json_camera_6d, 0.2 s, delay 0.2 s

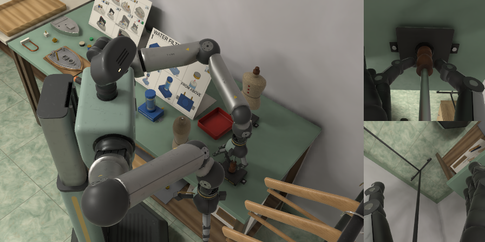R 66 298 1185, -4 66 75, -8 -75 66, 126, tips 0 -75 145, 23 74 147, 0 74 147, -23 74 147. L 221 181 1606, -4 67 74, 72 53 -44, 29, tips 0 25 144, 23 -91 138, 0 -22 146, -23 -87 141. Base. Camera 1381, 4 -67 -74
{"right": {"position": [0.066, 0.298, 1.185], "rotation": [-0.996, 0.030, -0.085, -0.079, -0.750, 0.657], "gripper": 0.126, "thumb": [0.000, -0.075, 0.145], "index": [0.023, 0.074, 0.147], "middle": [0.000, 0.074, 0.147], "ring": [-0.023, 0.074, 0.147]}, "left": {"position": [0.221, 0.181, 1.606], "rotation": [0.692, -0.517, 0.504, 0.721, 0.534, -0.442], "gripper": 0.029, "thumb": [0.000, 0.025, 0.144], "index": [0.023, -0.091, 0.138], "middle": [0.000, -0.022, 0.146], "ring": [-0.023, -0.087, 0.141]}, "base": [0.000, 0.000, 0.000]}

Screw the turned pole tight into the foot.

{"right": {"position": [0.066, 0.298, 1.184], "rotation": [-0.996, 0.030, -0.085, -0.079, -0.750, 0.656], "gripper": 0.126, "thumb": [0.000, -0.075, 0.145], "index": [0.023, 0.074, 0.147], "middle": [0.000, 0.074, 0.147], "ring": [-0.023, 0.074, 0.147]}, "left": {"position": [0.221, 0.181, 1.606], "rotation": [-0.172, -0.737, 0.654, 0.984, -0.103, 0.142], "gripper": 0.030, "thumb": [0.000, 0.024, 0.145], "index": [0.023, -0.102, 0.130], "middle": [0.000, -0.023, 0.146], "ring": [-0.023, -0.102, 0.130]}, "base": [0.000, 0.000, 0.000]}
